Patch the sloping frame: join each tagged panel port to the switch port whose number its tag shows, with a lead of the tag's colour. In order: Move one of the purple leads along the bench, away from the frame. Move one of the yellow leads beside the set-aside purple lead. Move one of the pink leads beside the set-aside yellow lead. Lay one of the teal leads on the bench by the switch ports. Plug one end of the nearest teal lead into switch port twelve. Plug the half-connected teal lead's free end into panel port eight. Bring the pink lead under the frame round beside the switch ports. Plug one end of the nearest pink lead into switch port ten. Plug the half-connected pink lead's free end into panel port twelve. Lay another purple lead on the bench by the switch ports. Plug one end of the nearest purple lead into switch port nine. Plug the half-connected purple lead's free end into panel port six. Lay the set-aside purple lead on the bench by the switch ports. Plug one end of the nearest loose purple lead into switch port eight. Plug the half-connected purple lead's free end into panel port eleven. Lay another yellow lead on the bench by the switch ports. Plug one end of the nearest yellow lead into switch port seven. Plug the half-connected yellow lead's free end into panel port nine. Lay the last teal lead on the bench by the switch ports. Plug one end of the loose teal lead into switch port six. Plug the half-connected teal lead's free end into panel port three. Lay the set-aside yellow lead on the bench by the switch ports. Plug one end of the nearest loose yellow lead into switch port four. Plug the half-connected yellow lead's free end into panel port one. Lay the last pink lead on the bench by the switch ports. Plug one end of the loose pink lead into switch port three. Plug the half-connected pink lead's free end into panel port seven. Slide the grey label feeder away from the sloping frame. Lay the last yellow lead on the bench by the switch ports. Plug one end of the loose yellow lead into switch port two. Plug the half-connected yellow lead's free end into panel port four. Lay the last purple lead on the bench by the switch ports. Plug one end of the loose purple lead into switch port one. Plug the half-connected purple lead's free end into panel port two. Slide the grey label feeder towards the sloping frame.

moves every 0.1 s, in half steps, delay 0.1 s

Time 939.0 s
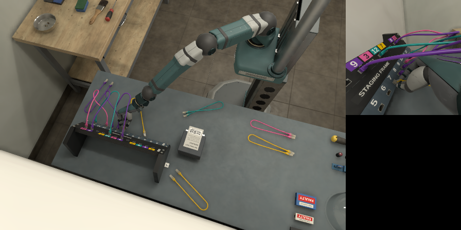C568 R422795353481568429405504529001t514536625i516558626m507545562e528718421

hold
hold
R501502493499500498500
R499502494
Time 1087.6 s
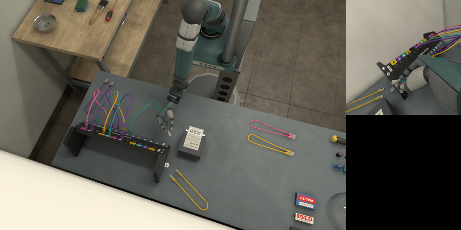C568 R485777340521545413403502477002t515534625i516558626m506545564e517675424

B453500500
B464500501
R496500502 B478500501
B491500500
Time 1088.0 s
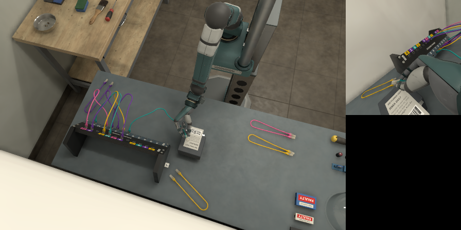C568 R503777334521545413403501477002t515534625i516558626m506545564e537675418

hold
hold
hold
hold
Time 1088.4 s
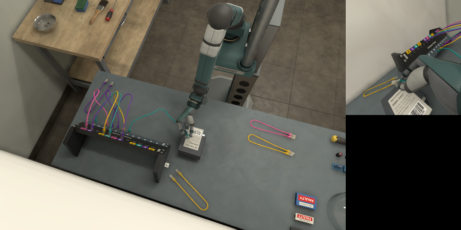C568 R506777334521545413403502477002t515535625i516558626m506545564e539675417

hold
hold
hold
R498500501
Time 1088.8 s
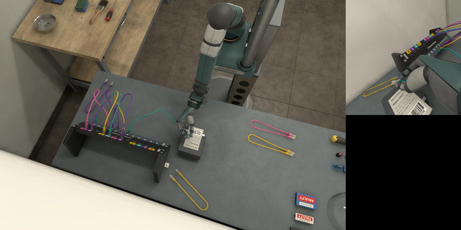C568 R506777333521545413403502477002t515535625i516558626m506545564e539675417

R487500506500502500500t500507498
R474500510500506500500
R457498516500510500500
R441498519500512500500
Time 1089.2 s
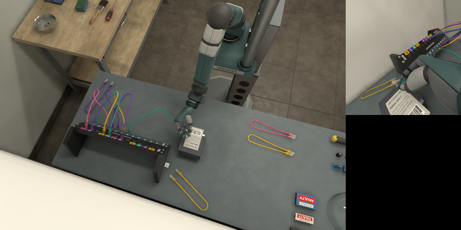C568 R503777335519545413402502480002t514534625i516558626m506545564e538675418

R426500526500514500500
R417500530500516500500
R413500532500518500500
R411500531500516500500
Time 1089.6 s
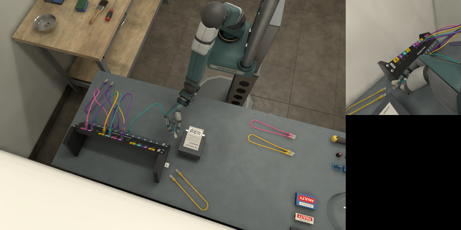C568 R490777339511545412401502489002t514534625i516558626m506545564e532675420

R411500531500516500500
R411500531500516500500t502508497i502490496
R412498533500516500500i502491497
R413500532501516502500t501508498
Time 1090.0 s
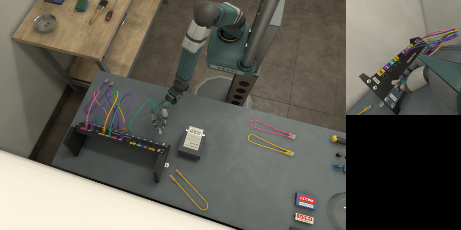C568 R469777345499545411400502502002t515534625i516557626m506545564e525677423

R421500529501514502500
R432500525500512500500
R449498519500510500500
R465498514
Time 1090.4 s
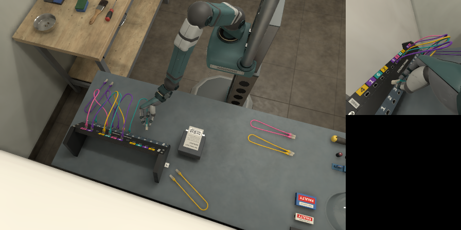C568 R455777349492545411400502510002t515534625i517557626m506545564e520680426

R480500509
R492500506500502500500
hold
hold
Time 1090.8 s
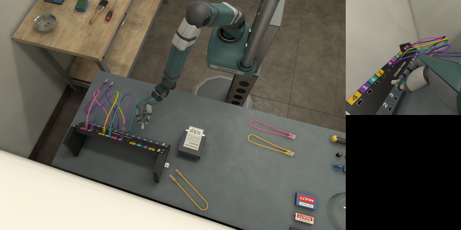C568 R450777351490545411401502513002t515534625i517557626m506545564e518680427

hold
B493500500
B481500500
B466500500
B455500501
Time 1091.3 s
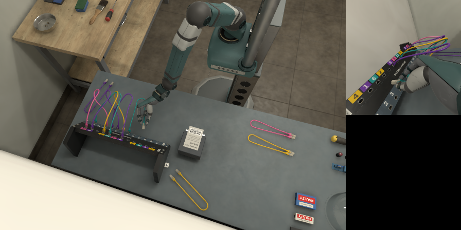C568 R452777351490545411401502513002t515534625i517557626m506545564e521680426

B445500501
Rt502508498 B439500501
B435500500
B435500500
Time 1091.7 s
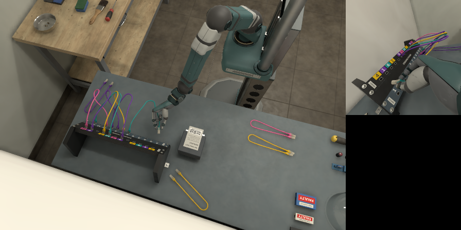C568 R474777344490545411401502512002t515534625i517557626m506545564e541680419

B439500500
R500500500 B446500501
B456500501
B468500500
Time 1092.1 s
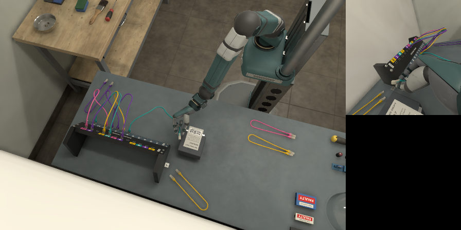C568 R498777336490545411401501512002t515534625i517557626m506545564e566680412

B482500500
hold
hold
hold
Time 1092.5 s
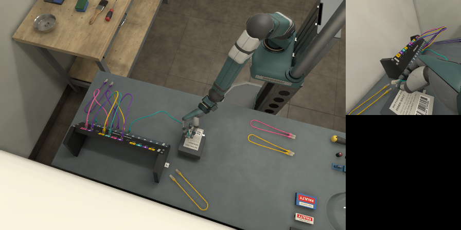C568 R507777333490545411401501512002t515534625i517557626m506545564e574680409

hold
hold
hold
hold
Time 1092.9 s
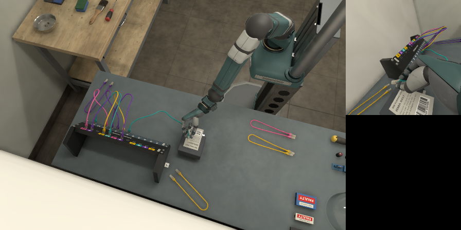C568 R507777333490545411401502512002t515534625i517557626m506545564e574680409

hold
R486496502502502499500
R466494503506504499500
R443492505510504498500
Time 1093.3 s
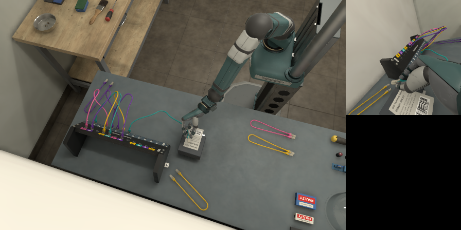C568 R506777333490546412401502513002t515534625i517557626m506545564e574680409

R426488508514506496500
R416486509515506495500t502509497
R408486510515506495500t503511497i501489496
R406486511515506495500t502512496i501488495m500500499
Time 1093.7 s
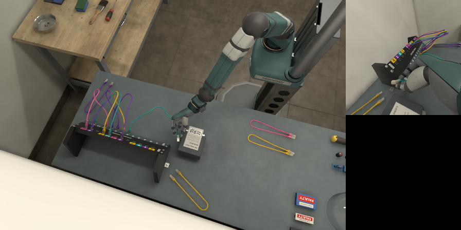C568 R494776334488552416401503516002t515534625i517557626m506545564e571682411

R404486512515506495500t502513496i502486495
R405484514515504495500t502515495i503485494
R405486514514504493500t502517495i503484494
R407486513514504493500
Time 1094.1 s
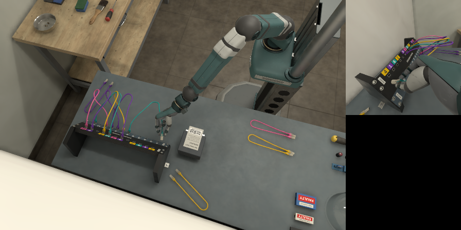C568 R473773336487563423402505520001t516534625i517557626m506545563e565687413

R411488509514502493500i502483493
R426496502511502495500t502516494
R447506490505500497500
R467512482
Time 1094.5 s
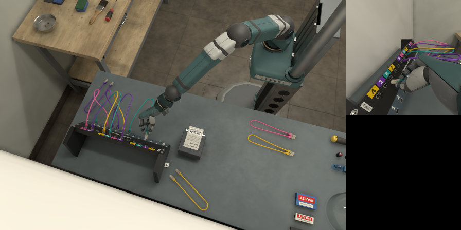C568 R455771337490571430403508522001t516535625i517557626m506545563e557698413

R484514481500498500500t501511497i500488496
R495510489t501509497i500489496
R498502496t501507498i500492497
hold
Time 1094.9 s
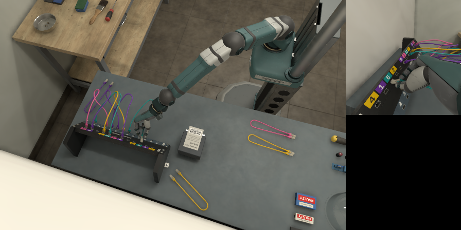C568 R451774333491572431403508522001t516535625i516557626m506545563e554707411

hold
Rm500500501
hold
B501500500
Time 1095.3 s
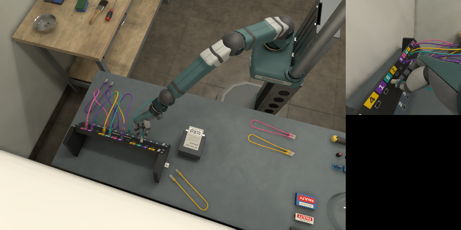C568 R450774333490572431403508522002t516534625i516557625m506545563e554707411

B507500500
B515500500
R498502501500500500500 B517500500
hold
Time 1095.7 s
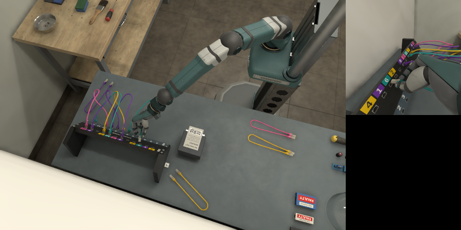C568 R448773334490571431403508522002t516534625i516557625m506544564e552707411

hold
hold
Rt499508498
hold
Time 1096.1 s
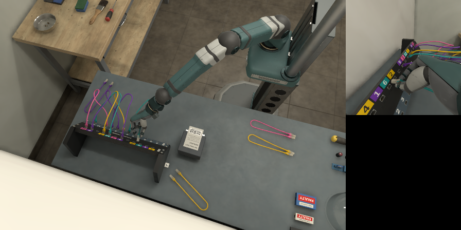C568 R446774335490571431403508522002t516534625i516557625m506544564e550706412

hold
hold
hold
hold
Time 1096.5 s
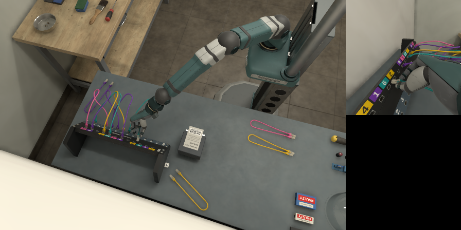C568 R446774335490571431403508522002t515534625i516557625m506544564e550706412

hold
hold
R508498498503498496500
R515498495506496495500
R519498493508494494500
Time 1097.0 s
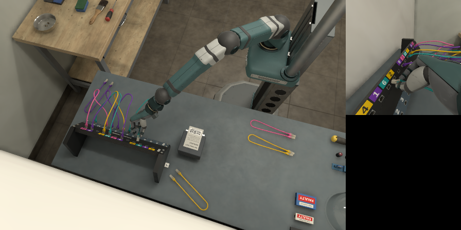C568 R446774335491572431403509521002t515534625i516557625m506544564e550706412

R517500494508494494500
R509500496506496495500
R504498498
hold
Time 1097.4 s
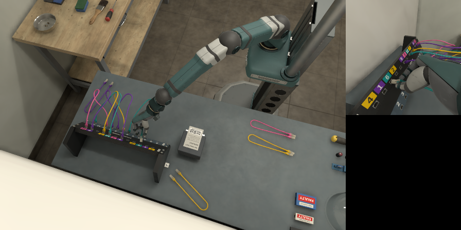C568 R450774334496576435402511519002t515534625i516557625m506544564e550705411

hold
hold
R496502497504500494500
R496502495507500488500
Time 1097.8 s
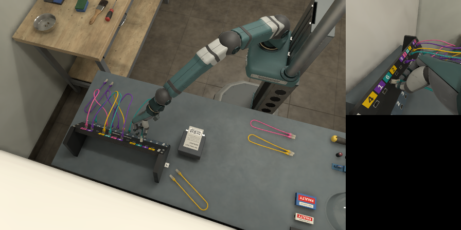C568 R450774333497576435402512518002t515534625i516557625m506544564e551706411

R496504495507500488500
R496508497
R497506499
hold
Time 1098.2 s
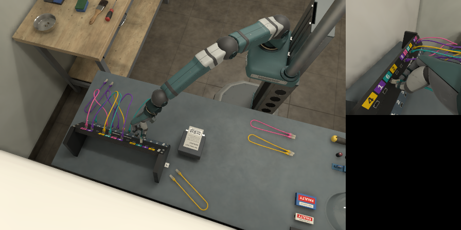C568 R449775333502579439403517519002t515534625i516557625m506544564e549712410

hold
hold
R498502501499502498500
R496504500497504499500
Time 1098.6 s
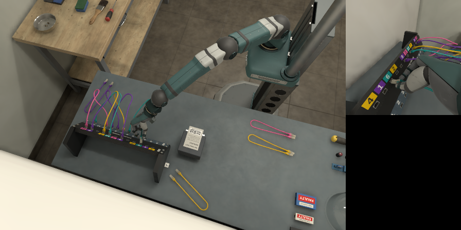C568 R449775333502579439403517519002t515534625i516557625m506544564e549713410

R494506501
R496504500
hold
R500500500
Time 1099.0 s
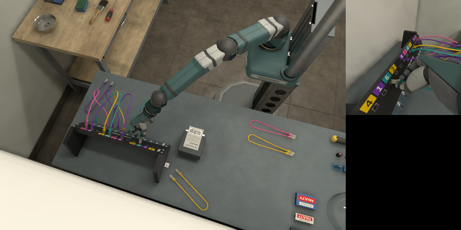C568 R448776333501578438404518521002t515534625i516557625m506544564e548714410

hold
hold
R503500501
R504500500498500501500
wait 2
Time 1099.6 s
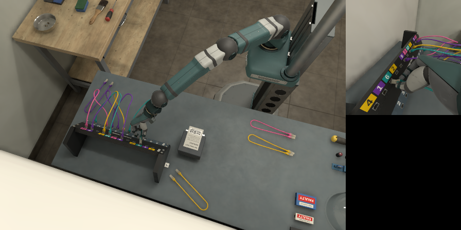C568 R448776332501578437404518521002t515534625i516557625m506544564e549714410

hold
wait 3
R498502501
R497502499
R497502499
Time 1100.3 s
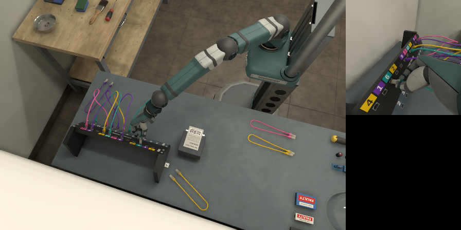C568 R448777332501578437404518521002t515534625i516557625m506544564e549713410

hold
R500502500
hold
hold
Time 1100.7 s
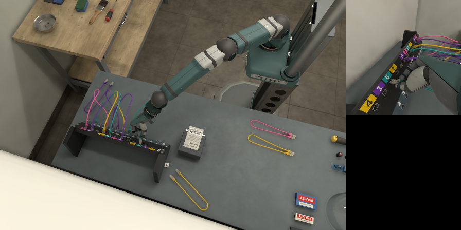C568 R448777332501578437404518521002t515534625i516557625m506544564e548715410

hold
hold
hold
hold
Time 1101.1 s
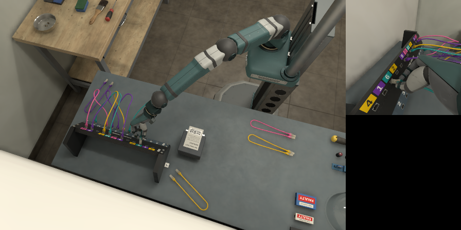C568 R448777332501578437404518521002t515534625i516557625m506544564e548715410

R498500501504498498500
R497498499507496497500
R499500498507496497500
R500498500505496497500
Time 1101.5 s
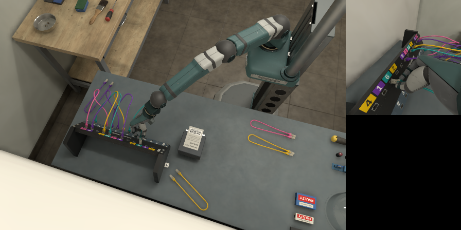C568 R448777332503580440404519519002t515534625i516557625m506544564e548717409

R500500500504496500500
hold
R499500498501498502500
R499500498
